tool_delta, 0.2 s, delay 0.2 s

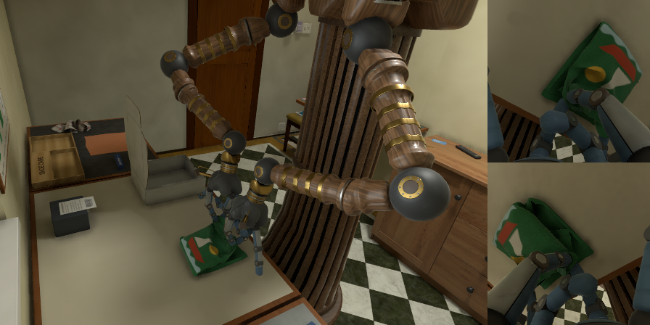R -26 736 956, -13 96 -23, 84 23 50, 1, tips 0 -8 177, 146 0 157, -1 13 179, 26 0 113. L 42 736 835, -26 97 0, -84 -23 -49, 1, tips 0 9 178, 146 0 157, -1 -11 179, 26 0 113. Base. Camera 1568, 4 47 88, 100 -9 0

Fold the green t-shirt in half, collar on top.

R502519514501501500499t500507496i499500501m501490495r500500499 L502481514499501500499t500494496i500500500m501508496r500500499 B500500500
